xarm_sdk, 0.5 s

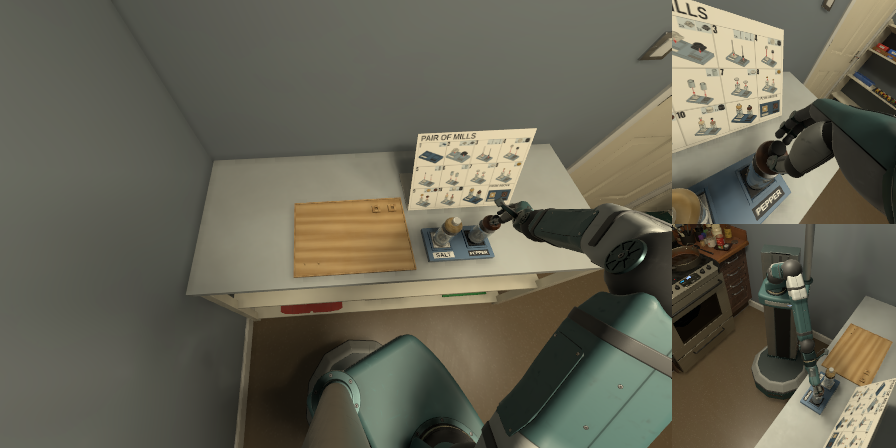R 614 337 181, -3 30 -95, 99 12 0, 28, tips 14 25 124, 24 69 125, 7 68 125. Base. Head 62 62. Camera -30 230 885, 22 42 -88, 88 -47 0
arm.set_servo_cartesian([614.3, 336.8, 181.4, 179.9, -17.8, 96.7])
arm.set_gripper_position(251)
arm.move_thumb(14.4, 25.2, 124.2)
arm.move_index(23.9, 68.8, 124.7)
arm.move_middle(6.5, 68.4, 125.1)
base.move(0.0, 0.0, 0.0)
head.move(62.0, 61.9)

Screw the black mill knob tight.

arm.set_servo_cartesian([613.4, 339.5, 181.4, 179.7, 8.6, 131.8])
arm.set_gripper_position(254)
arm.move_thumb(14.7, 25.7, 124.2)
arm.move_index(23.8, 69.0, 124.7)
arm.move_middle(6.5, 68.5, 125.0)
